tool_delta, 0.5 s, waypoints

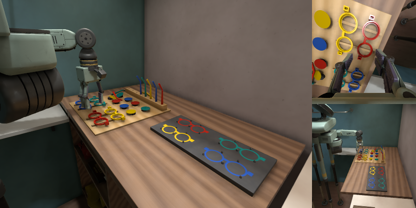R -254 254 635, 0 100 0, -57 0 -83, 61. Base. Camera 1135, 1 37 93, 100 -3 0

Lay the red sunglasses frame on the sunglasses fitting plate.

R503505545 B500500500
